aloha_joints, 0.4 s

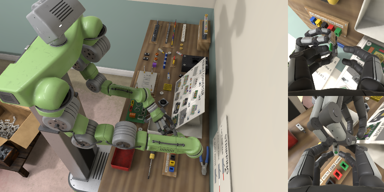R joints -6 20 62 2 92 -141 24, 491 -12 918, -47 52 -72, 74 67 0, 10, tips 18 -13 145, 18 13 146, -18 13 146, -18 -13 146. L joints -14 -45 57 92 36 -58 -60, 507 18 938, 71 -46 -53, 15 84 -53, 32, tips 18 24 131, 18 -25 132, -18 -21 131, -18 24 130. Torso joints 725. Base. Camera 472 -605 1990, -11 62 -78, 98 18 0
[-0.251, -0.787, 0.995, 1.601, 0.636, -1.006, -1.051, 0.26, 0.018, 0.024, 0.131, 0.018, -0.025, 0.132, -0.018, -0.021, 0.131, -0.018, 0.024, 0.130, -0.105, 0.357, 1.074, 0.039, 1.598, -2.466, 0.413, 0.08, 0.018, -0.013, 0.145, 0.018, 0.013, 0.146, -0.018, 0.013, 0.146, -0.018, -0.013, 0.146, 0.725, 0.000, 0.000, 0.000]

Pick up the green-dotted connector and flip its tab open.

[-0.189, -0.666, 1.098, 1.505, 0.921, -1.520, -1.465, 0.13, 0.018, 0.017, 0.130, 0.018, -0.015, 0.130, -0.018, -0.023, 0.130, -0.018, 0.015, 0.130, -0.105, 0.347, 1.060, 0.069, 1.604, -2.472, 0.420, 0.00, 0.018, 0.010, 0.133, 0.018, -0.020, 0.126, -0.018, -0.020, 0.126, -0.018, 0.020, 0.126, 0.729, 0.000, 0.000, 0.000]
